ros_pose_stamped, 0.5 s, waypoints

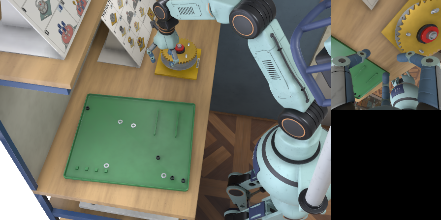R 463 -265 134, 0 1 -100, -97 -25 0, 62, tips 0 -48 147, 30 17 137, -29 17 136. Base. Camera 290 795 1255, 9 -59 -81, -98 -17 1
pose: {position: {x: 0.4626, y: -0.2651, z: 0.1340}, orientation: {x: -0.790, y: 0.613, z: 0.000, w: 0.003}}
gripper: {position: 0.0621}
thumb: {thumb_x: 0.0000, thumb_y: -0.0481, thumb_z: 0.1465}
index: {index_x: 0.0304, index_y: 0.0175, index_z: 0.1370}
middle: {middle_x: -0.0295, middle_y: 0.0169, middle_z: 0.1361}
base: {forward: 0.0000, left: 0.0000, turn_left: 0.000}

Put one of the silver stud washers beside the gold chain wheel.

pose: {position: {x: 0.4866, y: -0.1935, z: 0.1339}, orientation: {x: -0.790, y: 0.613, z: 0.003, w: 0.002}}
gripper: {position: 0.0309}
thumb: {thumb_x: 0.0000, thumb_y: -0.0265, thumb_z: 0.1325}
index: {index_x: 0.0176, index_y: 0.0104, index_z: 0.1326}
middle: {middle_x: -0.0179, middle_y: 0.0103, middle_z: 0.1326}
base: {forward: 0.0000, left: 0.0001, turn_left: 0.000}
